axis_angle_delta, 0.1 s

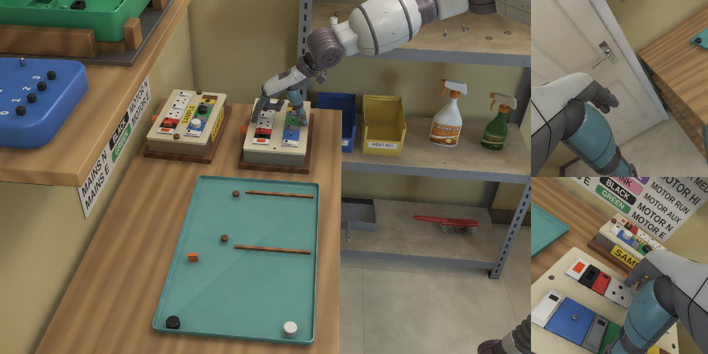R 703 -534 81, 0 1 -100, 100 0 0, 87, tips 20 -15 151, 20 130 152, 9 55 92. L 457 577 289, 0 0 -100, -100 0 0, 119, tips 21 14 152, 30 -130 154, 6 -130 154. Base. Camera 580 802 953, 9 -77 -63, -99 -12 1

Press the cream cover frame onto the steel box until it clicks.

right position: -0.1 -0.1 0.5; rotation: -0.01 -0.89 0.47 0.2; gripper: 8.4; thumb: 0.2 0.1 0.1; index: 0.2 0.0 0.1; middle: 0.0 -0.1 0.0
left position: 0.2 -0.2 0.1; rotation: 0.93 0.36 -0.02 0.1
base: 0.0 0.0 0.0
